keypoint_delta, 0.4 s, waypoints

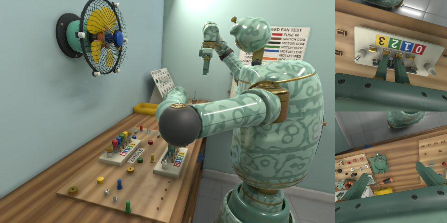R 213 104 1106, 0 100 0, -26 0 -96, 110. L 38 376 700, -1 100 1, -27 0 -96, 17. Base. Camera 426, 2 30 96, 100 -6 0

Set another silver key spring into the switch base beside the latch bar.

R500500500 L499475499500500500500500500 B500500500
